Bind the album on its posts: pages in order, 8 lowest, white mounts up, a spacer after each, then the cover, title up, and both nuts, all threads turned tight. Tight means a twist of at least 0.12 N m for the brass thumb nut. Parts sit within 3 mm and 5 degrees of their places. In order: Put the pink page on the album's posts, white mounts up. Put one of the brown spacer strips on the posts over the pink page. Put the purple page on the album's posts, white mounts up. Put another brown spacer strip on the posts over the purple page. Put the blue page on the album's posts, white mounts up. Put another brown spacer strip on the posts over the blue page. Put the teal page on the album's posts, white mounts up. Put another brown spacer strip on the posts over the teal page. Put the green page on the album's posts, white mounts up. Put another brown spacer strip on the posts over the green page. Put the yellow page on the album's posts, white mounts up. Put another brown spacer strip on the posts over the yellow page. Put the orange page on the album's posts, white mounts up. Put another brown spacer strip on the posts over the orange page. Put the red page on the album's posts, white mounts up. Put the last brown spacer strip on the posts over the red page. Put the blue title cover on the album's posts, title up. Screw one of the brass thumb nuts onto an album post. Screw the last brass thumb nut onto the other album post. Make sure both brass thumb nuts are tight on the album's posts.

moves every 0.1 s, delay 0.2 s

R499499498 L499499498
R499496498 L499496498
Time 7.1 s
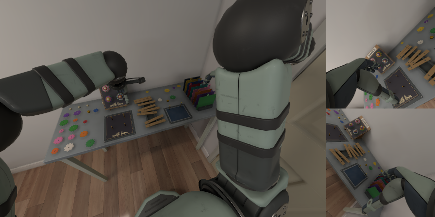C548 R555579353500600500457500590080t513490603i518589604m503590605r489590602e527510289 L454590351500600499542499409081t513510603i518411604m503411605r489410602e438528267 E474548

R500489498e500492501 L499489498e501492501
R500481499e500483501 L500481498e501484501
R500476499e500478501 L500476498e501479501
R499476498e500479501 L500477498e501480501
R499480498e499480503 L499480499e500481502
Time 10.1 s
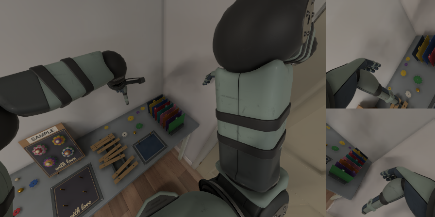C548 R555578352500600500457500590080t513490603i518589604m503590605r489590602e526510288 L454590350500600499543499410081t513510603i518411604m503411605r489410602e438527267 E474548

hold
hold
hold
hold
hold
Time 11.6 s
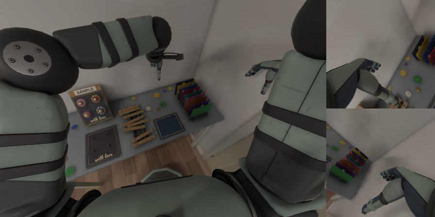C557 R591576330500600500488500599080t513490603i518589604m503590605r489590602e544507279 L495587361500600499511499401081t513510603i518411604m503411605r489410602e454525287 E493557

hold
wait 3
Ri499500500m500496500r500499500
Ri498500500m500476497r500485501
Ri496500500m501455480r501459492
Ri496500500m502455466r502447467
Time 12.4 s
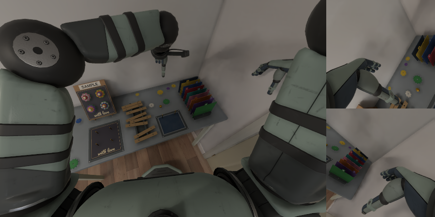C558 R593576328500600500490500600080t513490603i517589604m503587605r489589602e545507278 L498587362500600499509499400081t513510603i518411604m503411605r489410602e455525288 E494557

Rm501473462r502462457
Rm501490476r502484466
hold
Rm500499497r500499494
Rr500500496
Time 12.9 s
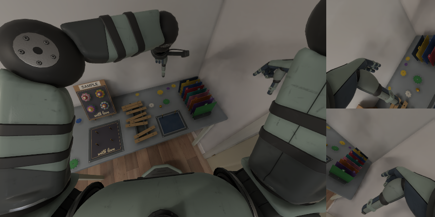C558 R593576328500600500490500600060t513489603i513588604m505537565r492533561e545507279 L498587362500600499509499400081t513510603i518411604m503411605r489410602e455525288 E494557

Rm500500499r500501497 Lr500501500
Rr500501498 Li501500500r500515501
Li502500500m501500500r500540492
Lm502500500r502553468
Lr502539454
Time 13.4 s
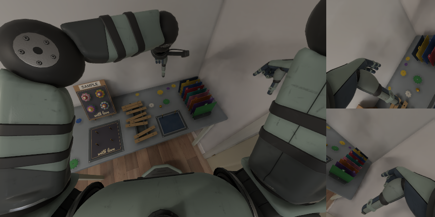C558 R593576328500600500490500600060t513489603i513588604m505536563r492534556e545507278 L498587362500600499509499400081t513510603i518411604m503411605r489419603e455525288 E494557

hold
hold
Lr500499495
Rt500501500i500498500 L498500498t500499500i500504501m500501500
R497503502t500505501i500495501 L495505495t500496501i500508501m500505500
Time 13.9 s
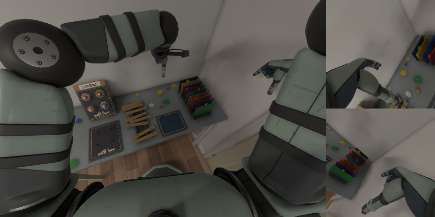C558 R593576328500600500490500600060t513489603i513588604m505536563r492534556e545507278 L498587362500600499509499400081t513511603i520411604m505411605r491467557e455525288 E494557

R495507506500500501500t500508501i500492501 L491512491t500492501i500510501m500508500
R492512511500500502500t500510501i500492500 L485521486t500490501i500510500m500510500
R491515515501500502500t500510501i500494499 L481527483500499500500t500489500i500510500m500511500
R490518517501500502500t500511500 L480530480t500489500i500511500m500511500
R490519517501500502500t500511500i500496499 L480531480500499500500t500489500i500511500m500511500
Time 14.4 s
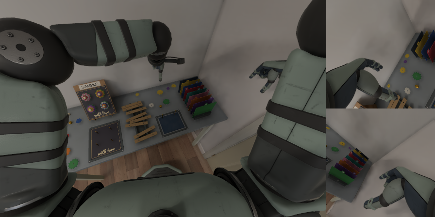C558 R591579332498600500490500600045t513499605i513576607m505536563r492534556e545508281 L493593358500600499509499400067t513501605i520424605m505420605r491466556e450524289 E494557

R491519516501500503500t500510500i500493500 L480530480500499500500t500489500i500511500m500511500
R491518516t500510500i500490500 L480530480t500488500i500505500m500511500
R491518516501500502500t500509500i500489500 L479530480500499500500t500494500i500505500m500505500
R490518516501500502500t500509500i500489500 L479531480500499500500t500497500m500505500
R490518516501501503500t500509500i500489500 L479531480500499500500i500501500m500501500
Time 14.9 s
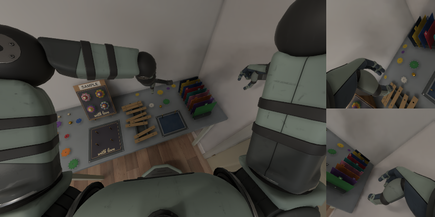C558 R587590342494600501490498599024t513514605i513565606m505536563r492534556e546513287 L483609348500600499511499401035t513485605i520438606m505437605r491466556e439527290 E494557

R490518517t500509500i500494500 L481530481t500497499i500502499m500503499r500500499e486514507
R490518517501500503500t500504500i500495500 L480530481500499500500t500499500i500501500m500501500e486516507
R491518517t500500499i500496499 L480531481e488517507
R491519516501500503500t500503499i500494499m500500498r500500499 L480532480500499500500t500498500i500501500m500501500r500500499e490517507
R491519516t500502500i500499500m500501500r499500500 L481531481t499500500i501500500m501500500r500500501e491517507
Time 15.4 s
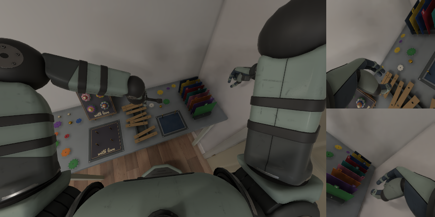C558 R582599351489599502491497599007t513525605i513554606m505536563r492534556e548519294 L473626338500600499513499401029t513482604i520441605m505440605r491466555e431532293 E494557

R491519515501500502500m500500501r499500500 L481531481500499501500t500499500i500499500m500501500e492519508
R491519515501500502500m500500501r500500501 L481532481i500499500m500500501
R491518516501500503500 L482533482500499500500m499500500
R492519516 L484532484
R491520515501500502500 L487527487
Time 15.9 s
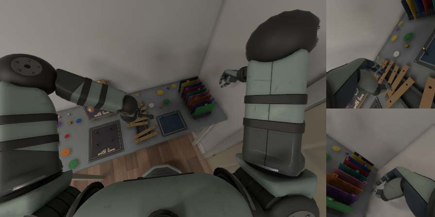C558 R577610360485599503491495599005t513526605i513551606m505537563r491534556e549526300 L464642328500600499514499401028t513481604i520440605m505440606r491466556e426542297 E494557

R491520515501501503500 L491522490
R492520514 L495512494m501500500
R493521513501500502500e503521512
R495518509501500502500e503519510 L500500499
R497514505
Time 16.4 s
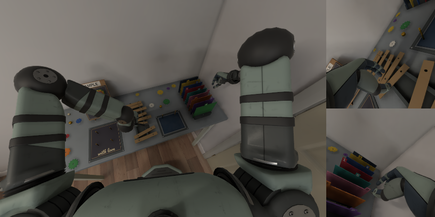C558 R573621369481598504491494599005t513526605i513552606m505537563r492534556e552534306 L459654323500600499515499401028t513481604i520440605m505441605r491466556e424551299 E494557

R498507502500500501500
hold
hold
hold
L500499499
hold
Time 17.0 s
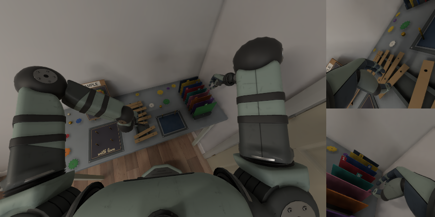C558 R572626372479598504491494599005t513526605i513552606m505537563r492534556e553540309 L459654323500600499515499401028t513481604i520440605m506441605r491466556e424551299 E494557

R499499498 L500498498
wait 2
L500500499
hold
R500501499
R500504499
R500510499
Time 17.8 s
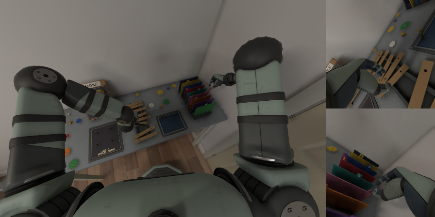C558 R572626371479598504491494599005t513526605i513552606m505537563r492534556e553539308 L459653323500600499515499401028t513481604i520440605m506441605r491466556e424551299 E494557

R500515500
R500517500t499504500i500496500
R500515499t499506500i500494500
R499511499t500506500i501493500
R499505499t500506500i501493499
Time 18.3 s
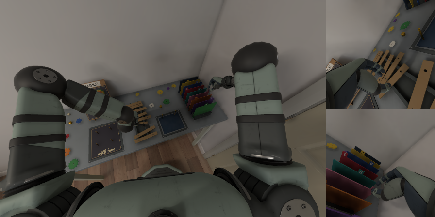C558 R572632372479598504491494599004t513527605i513551606m505537563r492534556e554543310 L459653323500600499515499401028t513481604i520440605m506441605r491466556e424551299 E494557

Rt500506500
Rt500504498i500495498r500500499
Rt501508497i501491497m500500498r500500498
Rt502512495i503487495m500500497r500500497
R500498499i502488495
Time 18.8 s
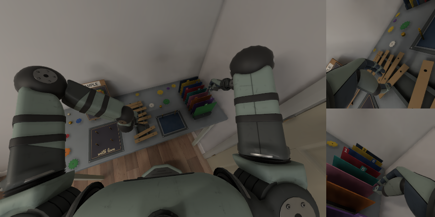C558 R572635372479598504491494599000t512533605i514545606m505537563r492534556e554545311 L459653323500600499515499401028t513481604i520440605m506441605r491466556e424551299 E494557

R500495499i501488495m500500497r500500498
R499488499r500500498
R499479499m500500497r500500498
R499475499
R499478499m500500497r500500498
